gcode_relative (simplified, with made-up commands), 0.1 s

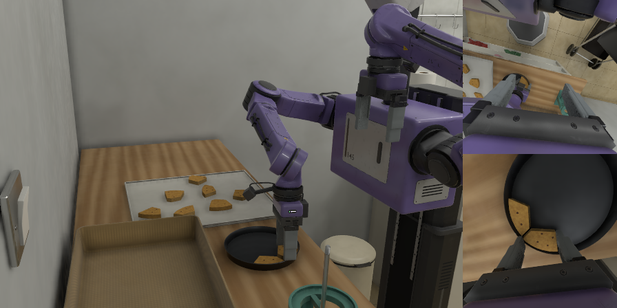R 427 134 29, 3 10 -100, -23 -97 -10, 63. L 260 200 318, 0 0 -100, 0 100 0, 94. Base. Camera 866 954 566, -33 -89 -32, -94 34 1

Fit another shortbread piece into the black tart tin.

T1 G91 G1 X0.0 Y0.0 Z0.0 A0.0 B0.0 C0.0 S75.0
